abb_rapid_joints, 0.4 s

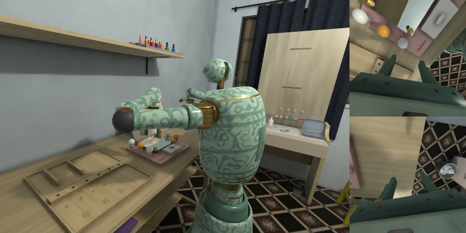R joints 80 62 -58 117 135 -134 82, 457 -305 144, 0 -1 -100, 34 -94 1, 62. L joints 99 61 -75 134 140 -124 45, 385 236 169, 0 0 -100, -95 -30 0, 60. Torso joints 231. Base. Camera -184 871 500, 54 -80 -26, -82 -57 5
T_ROB_R: MoveAbsJ [80.2,61.7,-57.7,117.3,135.2,-133.9,81.6], vmax, fine, tool0;
T_ROB_R: g_MoveTo 61.6;
T_ROB_L: MoveAbsJ [99.4,60.7,-75.2,134.2,140.0,-123.9,44.6], vmax, fine, tool0;
T_ROB_L: g_MoveTo 60.5;
Set_torso [230.9];
Set_base [0.0,0.0,0.0];

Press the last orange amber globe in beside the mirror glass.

Stop;
